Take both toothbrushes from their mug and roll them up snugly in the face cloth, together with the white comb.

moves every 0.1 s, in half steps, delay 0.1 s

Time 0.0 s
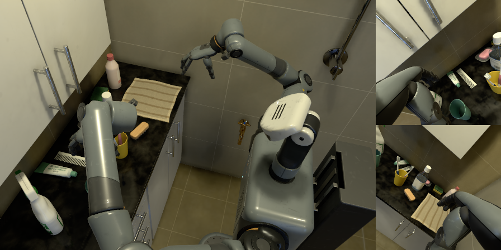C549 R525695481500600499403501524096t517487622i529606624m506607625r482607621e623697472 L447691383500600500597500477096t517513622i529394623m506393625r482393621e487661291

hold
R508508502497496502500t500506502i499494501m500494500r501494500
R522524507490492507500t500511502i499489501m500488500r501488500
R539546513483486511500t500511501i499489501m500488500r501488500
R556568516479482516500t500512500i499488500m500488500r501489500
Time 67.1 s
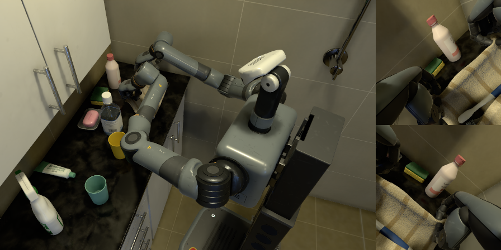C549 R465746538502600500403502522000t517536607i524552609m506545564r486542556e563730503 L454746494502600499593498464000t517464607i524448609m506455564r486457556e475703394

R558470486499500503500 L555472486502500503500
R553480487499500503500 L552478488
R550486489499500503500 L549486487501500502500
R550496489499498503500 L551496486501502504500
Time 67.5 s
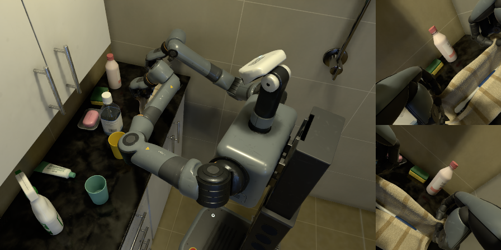C549 R477740535499600500403498522000t517536607i524552609m506545564r486543556e575734504 L466740491499600501593501464000t517464607i524448609m506455564r486457556e473702392

R550508489501498504500 L549510487502502506500
R550522489500500507500 L549522487503500505500
R547536488500500507500 L546534487503500505500
R541546490499500506500 L543546489503500505500e506520498
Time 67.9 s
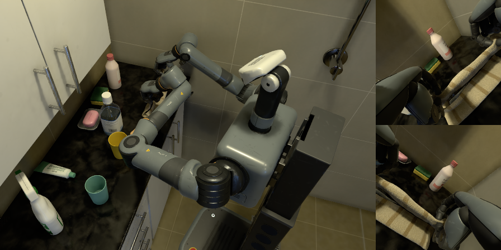C549 R488743533494600501403494522000t517536607i524552609m506545564r486543556e586739501 L477743489495600503593506464000t517464607i524448609m506455564r486457556e474705392

R533548493500500507500 L535548491504500507500
R526552495502500506500 L524550494504500507500
R517550496501500504500 L514550496503500505500
R508542497501500504500 L506542498502500503500
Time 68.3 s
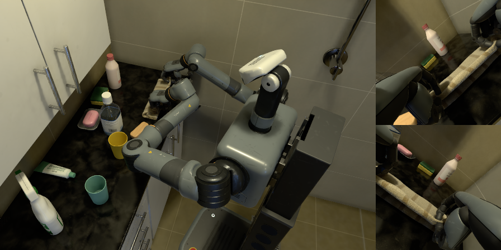C549 R495754531489599501403489522000t517536607i524552609m506545564r486543556e597745494 L483753487490599506593512464000t517464607i524448609m506455564r486457556e475710392

R500532500501500504500 L502532499
R498522501 L499520498501500502500
L499508498
hold
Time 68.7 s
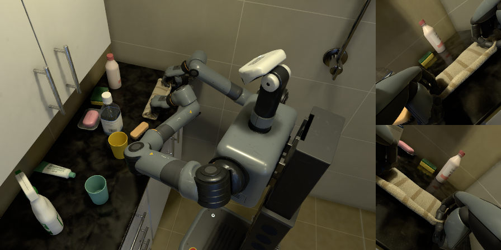C549 R495760531486599501403486522000t517536607i524552609m506545564r486543556e600748491 L484760487488599506593514465000t517464607i524448609m506455564r486457556e477713391

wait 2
Rt502509495i499491494m500500501r500500501 Lt501491496i499509494m500501501r500500501
Rt501501498i500501497m500499505r500499505 Lt500499499i500499498m500501505r500501505
R500500500t500491501i501513500m500498508r500497507 L500500500t500509501i501487500m500499507r500502508
Rt500487501i501516500m500500506r500499506 Lt500513502i502484500m500501509r500500507
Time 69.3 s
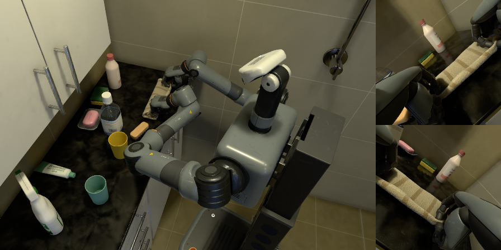C549 R495760531486599501403487522000t517536607i524553609m506545565r487542557e600748491 L484760487488599506593513465000t517464607i524447609m506456565r487458557e477714391

Rt500486501i501516501m500500506r500500506 Lt500514502i502484500m500501507r500500506
Rt500493500i501508500m500500505r500500504 Lt500507500i501492500r500501504
Ri500502500 Lt500502499i500498500m500500502
Lt500499499
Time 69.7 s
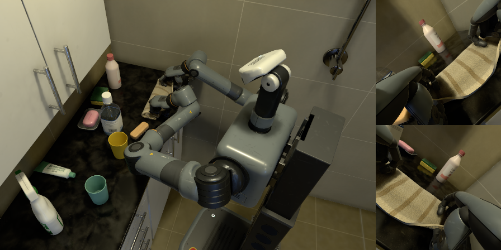C549 R495760531486599501403487522017t517523608i526570609m506544573r487541565e600748491 L484760487488599506593513465018t517477608i526430608m506457574r487459566e477714391

Rt501503499i500497499m500500499 Lt500497499i500502499
Rt501507498i500494498m500500497r500500498 Lt501493498i500506498m500500497r500500497
R500502500t501508498i499493498r500500497 Lt501490497i500508497
Rt501505499i500496499m500500497 L500502500t501493498r500500497
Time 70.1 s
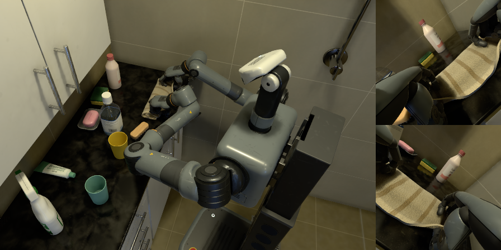C549 R495760531486599501403487522014t517525607i526567608m506543574r487540566e600748491 L484760487488599506593513465014t517475607i526432608m506456574r487460567e477714391

R508500497t499495502i500505502m500500502r500500502 L506502498t500497500i500502500m500500497r500500497
R518500495 L518500495t499501501m500500497r500500497
R520492494 L522492493501500502500i500498502m500500497r500500497e501496504
R514478496501500504500 L514478496502500503500t499501501m500500497r500500497e496486505
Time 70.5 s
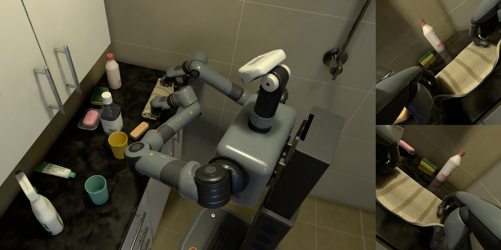C549 R497761531486599501403487522013t517526607i526567608m506543574r487540566e602748490 L485760487488599506593513465005t518468606i525438607m506456570r487460562e477714392

R501472504t500499500 L495472496502500503500t500508502i501494502m500500506r500500505
R480474518499500503500 L474474493m500500506
R466482529 L459482489
R463490534 L451490487t500502500
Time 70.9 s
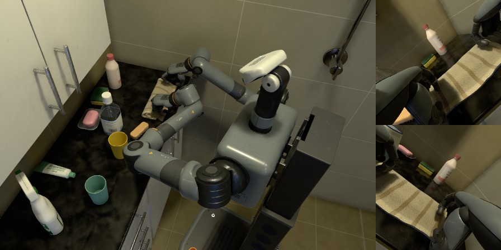C549 R496755533484599501404484522016t517524608i526569609m506543575r487540567e599746493 L484754485486599508592516465015t518475608i526432609m506457574r487460565e474711389

R473494527499500498500 L462496489r500500501
R489496512 L484498494
R499498503
hold
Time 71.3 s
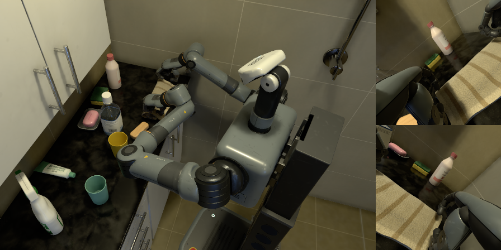C549 R491754538485599500404485522016t517524608i526569609m506543575r487540567e595744496 L477754483486599508592516465016t518476608i526431609m506456574r487460567e472711386

L500500500
R502510499504500499500t500496500i500504500 L502510499t500504500i501496500
R506524498509500499500 L508524497
R509532499507500500500 L509532496
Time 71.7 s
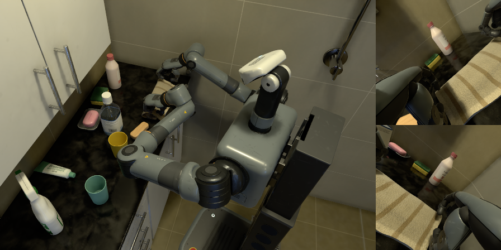C549 R491755538485599502404485522017t517523608i526570609m506543575r487540567e595745495 L477754483486599508592516465017t518477608i526431609m506456574r487460567e472711386

R506532501 L506532498
R502530499 L500530500
R499528498 L499530498
R500522500 L499522498499500498500e501502502
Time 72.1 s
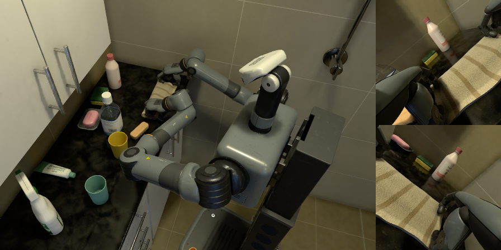C549 R492762538485599505404484522022t517520608i526573609m506543575r487540567e598747493 L479761483486599508592516465022t518480608i526427609m506456574r487460567e473714386

L500512500
R500514500501500497500 Li500499501
hold
Lt500501500
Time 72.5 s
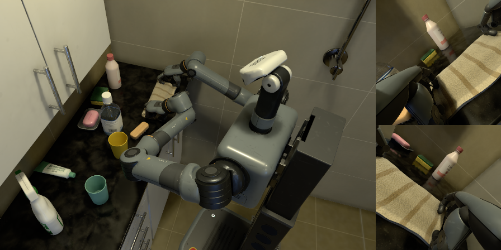C549 R492763538484598506404483522022t517520608i526573608m506543575r487540567e598747492 L479763483486599508592516465022t518480608i526427608m506456574r487460567e474714386

Ri500500502
R498510501t500505500i499496501 Lt500495500i500504501
R496510501 L494506502t500495500
R494508502i499496501 L491506501t500496500
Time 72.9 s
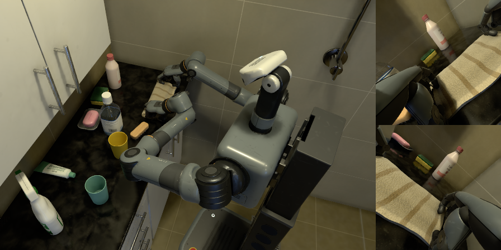C549 R492763538484598506404483522021t517520608i526572608m506543575r487540567e598747492 L479763483486599508592516465021t517480607i526427608m506456574r487460567e474714386

R494508502i499496501 L491506501t500498500i500505500
R494508502i499496501 L493506500i500504500
R494508502t500502500i499496501 L493506500t500499500i500504500
R494508502t500503500i499496501 L491508501t500498500i500504501
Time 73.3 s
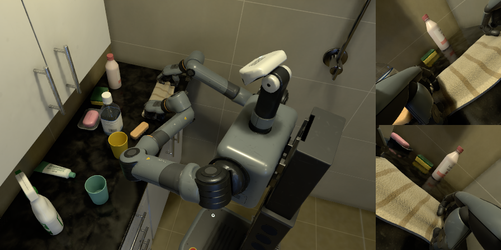C549 R491763538484599506404483522014t517525608i526566608m506543575r487540567e597747492 L478763483486599508592516465014t518475607i526433608m506456574r487460567e473714386

R494508502t500504500i499496501 L491508501t500497500i500504501
R494510502i500496501 L491506501t500496500i500504501
R492510503t500503500i500496501 L491508501i500504501
R492512503t500503500i500496501 L490508499t500497500i500504501
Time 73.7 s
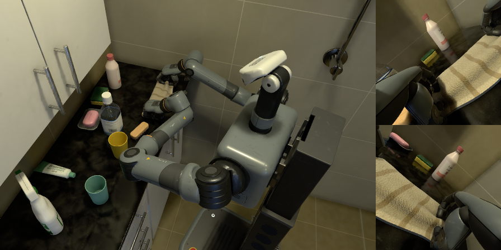C549 R490763538484599506404483522008t517528608i525561608m506543575r487540567e596747493 L476763483486599508592516465010t518473608i525437608m506456574r487460567e473714386

R494512502t500503499i500497501 L490508499t500497500i500504501
R494512502t500503499i500497501 L490510499t500497500i500504501
R495512503t500504500i500497502 L490510499t500496500i500504501
R495512503t500504500i500497502 Lt499496500i500498501
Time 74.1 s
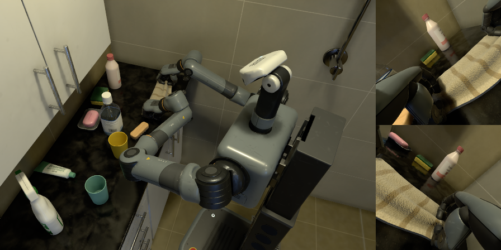C549 R488763538484599506404483522003t517531608i525556607m506543575r487540567e595747493 L475763484486599508592516465005t518470608i525442608m506456574r487460567e473714386

Rt500505500i500502502 Lt499499499i500500501
R497508502t500503499i500499500 L492506498t500495497i500504498m500500499r500500499
R497500502t501508496i500495497m500500498r500500498 L492498498t501491495i499509496m500500497r500500497
R495490503t501511494i499490494m500500497r500500497 L493488500t501488495i499511495
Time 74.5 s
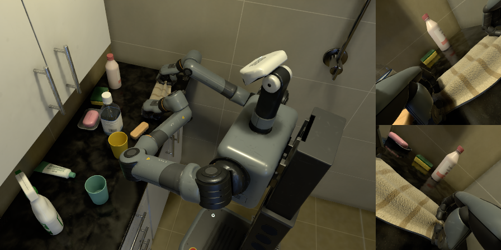C549 R488763539484599506404483522000t517533608i525556609m506543575r487540567e594747493 L475763484486599508592516465004t517469608i525442608m506456574r487460567e473714386

R494482502t501512494i499489494 L493482500m500500497r500500497
R494476502m500500497r500500497 L493478500m500500497r500500497
R494474502m500500497r500500497 L494476502t501490496i499509495m500500497r500500497
R496482501t502512495m500500497 L494482502m500500497r500500497
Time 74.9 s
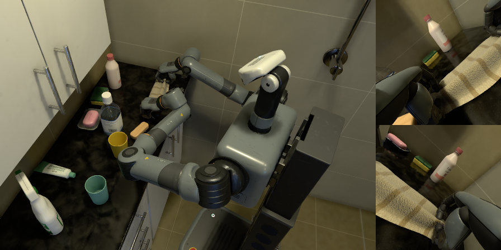C549 R487759539485599506404484522000t517534607i525553608m506544572r487541563e592745495 L473759484487599507592515465000t518466606i525445608m506456571r487460563e472712385

Rm500500497r500500497 Lt501490496i499510495m500500497r500500497
Rm500500497 L500498500m500500497
Ri499490494m500500497r500500497 Lt501489496m500500497r500499497
Rm500500497r500501497 Lm500500497
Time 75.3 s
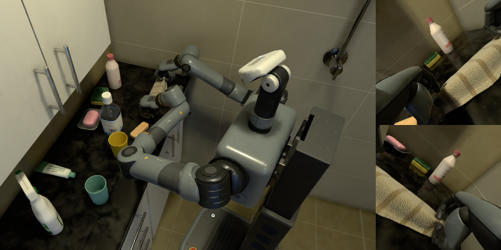C549 R486757539485599506404484522000t517534608i525554608m506544568r487541560e592745496 L472757484487599507592515465000t518466607i525445608m506456567r487460559e472711385

Rm500500497 Li499510494m500499498
R496496501501500504500t502512494m500501498 L496498501501500504500i499511494m500499498r500499499
R488492503500500512500r500501499 L488492503503498512500t501489495e498488504
R478488507501500521500m500501499 L479486504506496520500r500498499
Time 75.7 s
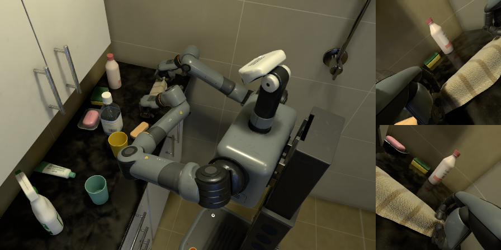C549 R486757539484599506404483522000t517534608i525554608m506544564r487542557e592745496 L472757484485599507592516465000t518466607i525445608m506455564r487459557e472711386

R469484508501500528500r500501499 L471480507510494527500t501488495
R467482507503500534500 L467480507512494530500
R469484508506500534500 L467482507512494533500
R472488509505500533500e491520472 L471486507514496532500
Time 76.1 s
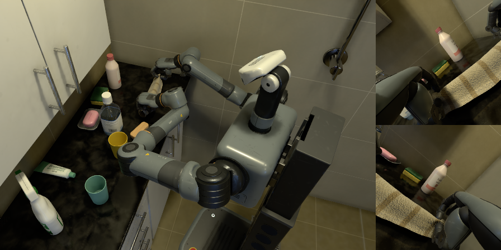C549 R479753541464593507409464521000t517535607i525554608m506545563r486543556e591748492 L465753486467593513589536470000t517465607i525445609m506455563r486457556e472709387

R474490508503500534500 L476490506515498531500i499512493
R474492505503500534500 L474494505515498531500
R476494506503500534500 L473494506515500531500e503494508
R482504505504500531500 L479502504513502527500
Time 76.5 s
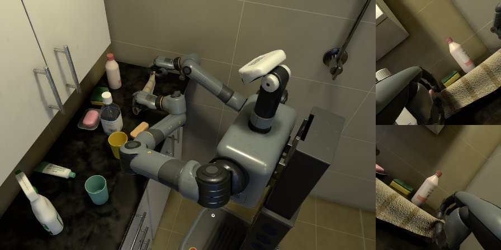C549 R472750542442581509421442521000t517535607i525554609m506545563r486543556e589752487 L458750487445581520578559477000t517465607i525445610m506455563r486457556e473709389

R492520503504500521500i499489493 L491518501510502520500
R503532498502500511500 L503530498507500510500
R516530495501500504500 L514530496
R523526495 L522528493
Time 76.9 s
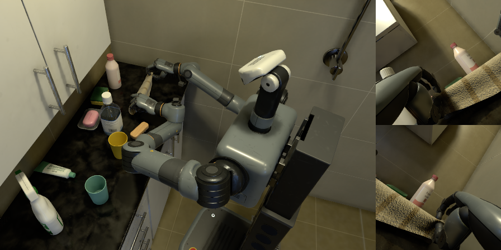C549 R469753543430570511432429520000t517535607i525554609m506545563r486543556e591753484 L455753488433570526568571482000t517465607i525445610m506455563r486457556e474710390

R524520494 L526522492
R526516492 L526516492
R524512494499498496500 L524512494498500497500
R521506496 L523508495
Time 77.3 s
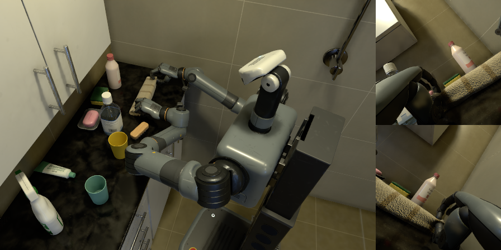C549 R475758542429570511433429520000t517535607i525554609m506545563r486543556e597754482 L461758487433570526568571482000t517465607i525445610m506455563r486457556e476714391

R518504495499500496500 L517504496498500497500e502498503
R511502495 L511502498
hold
L502500499
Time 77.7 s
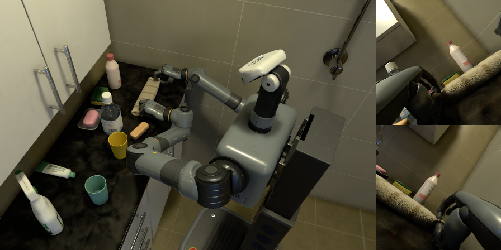C549 R479759541431572510430431520000t517535607i525554609m506545563r486543556e600754481 L465759486435572525570569481000t517465607i525445610m506455563r486457556e477715391

hold
hold
Rt501509496i499491494m500500501r500500501 Lt502491496i499510493m500500501r500501501
R500500500t501500499i500501498m500499505r500499505 Lt501500499i500500497m500501505r500502504
Rt500490502i501513500m500499509r500498508 Lt500510502i501488499m500500506r500503509
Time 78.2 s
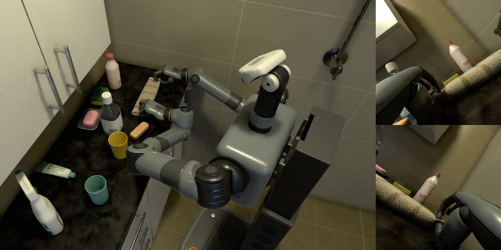C549 R479760541431572510430431520000t517535607i525554609m506545564r486543556e600754481 L465759486435572525570569481000t517465607i525445610m506455564r486457557e477715391

Rt500487501i501516500m500501508r500500507 Lt500513501i501484499m500502508r500501507
Rt500485501i501516500m500500506r500500506 Lt500514501i501484500m500501508r500500506
Rt500486501i501508500m500500504r500499504 Lt501514501i501492500m500500506r500500503
Rt500487501 Lt500514501i500498500
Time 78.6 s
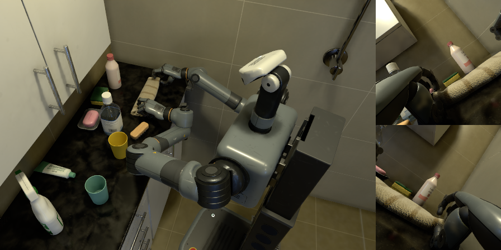C549 R478758540431572510431431519015t517526606i526572609m506544574r487541566e600754482 L464758486435572526570570482014t518472606i526428609m506457574r487459566e477714391

Rt501488501i500499500 Lt500514501
R503514501498500497500t501488501 L503512501498500497500t500514501
R501512502498500489500 L503510501495500492500t499514501
R501510502498500489500t501489500 L504508502493500490500
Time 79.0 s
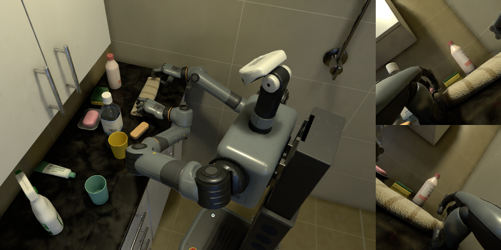C549 R478758541433573510429432519018t518523607i526571609m506544575r487540567e599754482 L464757485437573525571568481017t518476607i526428609m506456575r487460566e477714391

R500508500497500492500t500490500 L504506502496500493500t499512500
R504498499499502491500 L507496500496502493500
R509484499500502488500 L509484499493502490500
R508468497499500484500t499498500 L508468497493500486500t500502499
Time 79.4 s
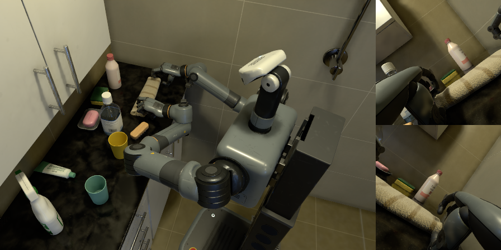C549 R479757541439579510424439521027t518514608i526571609m506544575r487540567e598754483 L466757486443579522576561478028t517487608i526428609m506456575r487460566e476713390

R505456497497498478500t499505500 L506456498490498480500t500494499e489476498
R505450497497500473500t499507499 L504452499487498477500t500492499e488470500
R502448499496500472500 L502450499485500474500
R500446500496500469500 L503446498486500471500t500496500
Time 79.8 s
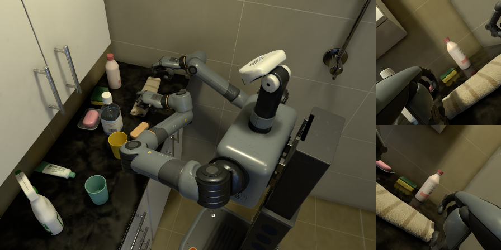C549 R481748540454589508414454521022t517519608i526571609m506544575r487540567e596750488 L467748485456588515585547474023t517481607i526428609m506456575r487460566e473709389

R501446497496500469500 L503448498487500473500
R503458498498500475500 L502460499489500479500
R504480499 L503482501
hold
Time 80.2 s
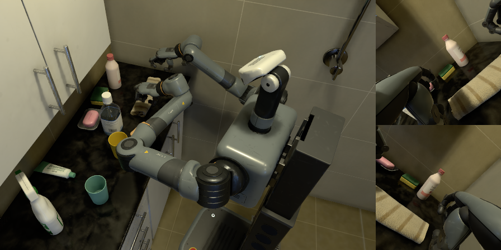C549 R482738540473596507406472521020t517521607i526571609m506544575r487540567e590741499 L468738485473596507591528471020t517479608i526428609m506456575r487460566e472705389

L501500502
hold
hold
hold
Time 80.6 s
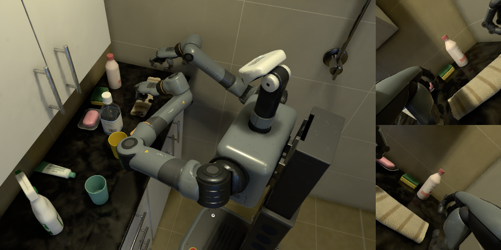C549 R482738540473596507406472521020t517521607i526571609m506544575r487540567e589741500 L468738485473596507591528471020t517479608i526428609m506456575r487460566e472705389

hold
hold
R500500500
hold
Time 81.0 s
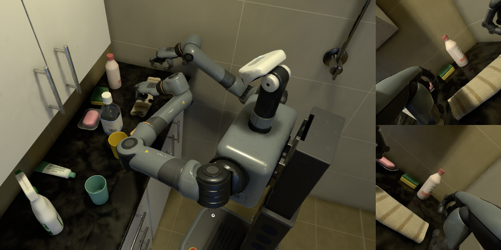C549 R482738540473596506406472521020t517521607i526571609m506544575r487540567e589741500 L468738485473596507591528471020t517479608i526428609m506456575r487460566e472705389

hold
hold
hold
hold
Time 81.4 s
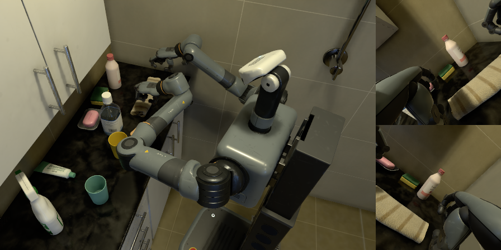C549 R482739540473596506406472521020t517521607i526571609m506544575r487540567e589741500 L468738485473596507591528471020t517479608i526428609m506456575r487460566e472705389

done
